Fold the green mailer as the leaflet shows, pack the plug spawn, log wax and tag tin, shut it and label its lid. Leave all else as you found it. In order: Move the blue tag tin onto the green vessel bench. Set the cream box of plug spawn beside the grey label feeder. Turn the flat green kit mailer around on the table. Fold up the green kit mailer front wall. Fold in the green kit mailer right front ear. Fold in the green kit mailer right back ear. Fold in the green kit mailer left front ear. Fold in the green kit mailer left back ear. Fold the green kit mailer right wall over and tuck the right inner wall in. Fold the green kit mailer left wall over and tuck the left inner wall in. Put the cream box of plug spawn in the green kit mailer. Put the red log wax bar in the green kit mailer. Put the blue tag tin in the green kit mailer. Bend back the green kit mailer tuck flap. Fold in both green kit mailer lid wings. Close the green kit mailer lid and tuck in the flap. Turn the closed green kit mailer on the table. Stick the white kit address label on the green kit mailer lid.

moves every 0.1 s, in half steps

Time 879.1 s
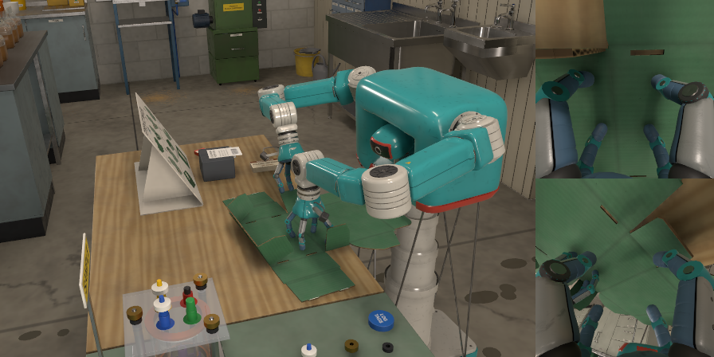C526 R517675600517590460592500539086t500450623i550500623m500550623r450500623e501637694 L522693559500600501462501408075t500547623i552500622m500459622r456500622e558627497

R481502538522500509500
R479516543512500504500
R481536538495500498500
R485550531488500496500
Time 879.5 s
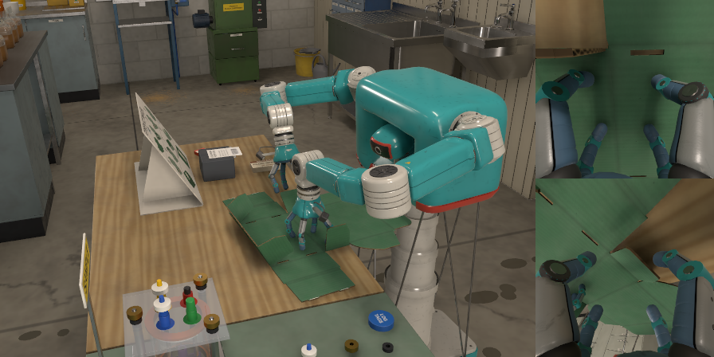C526 R512681610515592465592500539086t500450623i550500623m500550623r450500623e502635699 L522693559500600501462501408075t500547623i552500622m500459622r456500622e558627497

R489552518490500495500
R495536504492500496500
R501518491
R508506480500500500500
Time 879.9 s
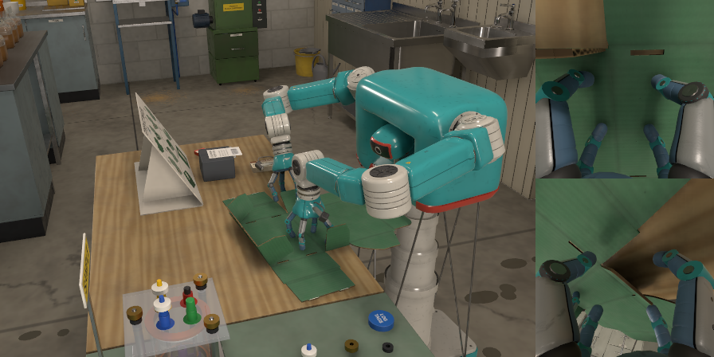C526 R512688610517590461592500539086t500450623i550500623m500550623r450500623e505641704 L522693559500600501462501408075t500547623i552500622m500459622r456500622e558627497

R510498473500500500500t500505500i495500500m500496500r504500500
R507486478495500498500t500506500m500495500r505500500e494496487
R504472486487500494500i495500500r505500500
R503462490483500493500t500505500i495500500m500495500r505500500
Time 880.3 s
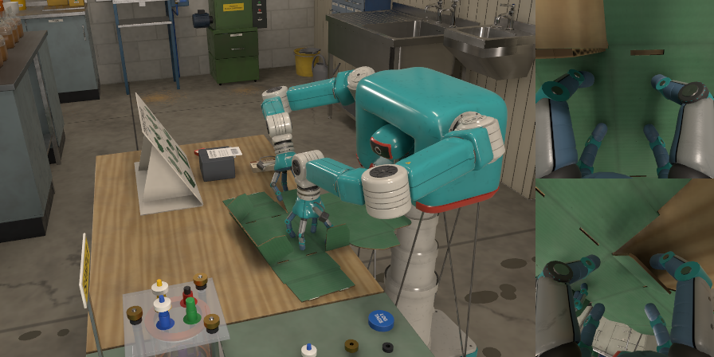C526 R514684606519587455592500539077t500456623i545500623m500546623r455500623e504641702 L522693559500600501462501408075t500547623i552500622m500459622r456500622e558627497

R505458490480500492500t500505500i495500500m500495500r505500500
R507460483482500491500i495500500m500495500r505500500
R511466475482500491500t500505500i495500500m500495500r505500500
R514474466485498493500t500505500i501500500m500495500r505500500
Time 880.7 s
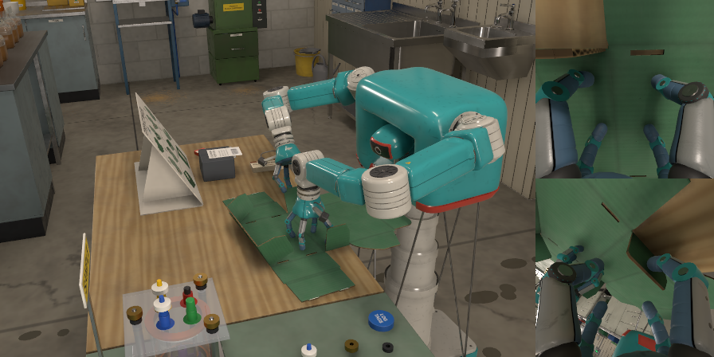C526 R516676601524579444592500539066t500461623i542500623m500540623r460500623e505641704 L522693559500600501462501408075t500547623i552500622m500459622r456500622e558627497

R514484461487498494500t500505500i501500500m500495500r505500500
R515498459490500495500t500505500m500495500r505500500
R516510461490502495500t500505500m500495500r505500500
R515520463490500497500m500495500r505500500
